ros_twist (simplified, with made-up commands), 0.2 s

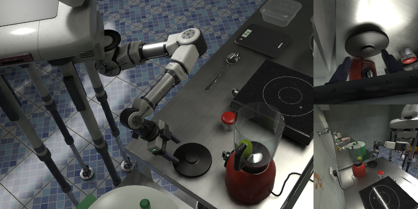R 448 -395 85, 57 -13 -81, 23 97 1, 72. Camera 433 -1095 1167, -2 65 -76, 99 -10 -12

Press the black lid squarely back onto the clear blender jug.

twist: {linear: {x: 0.098, y: -0.018, z: -0.045}, angular: {x: 0.00, y: 0.00, z: 0.02}}
gripper: {position: 0.072}
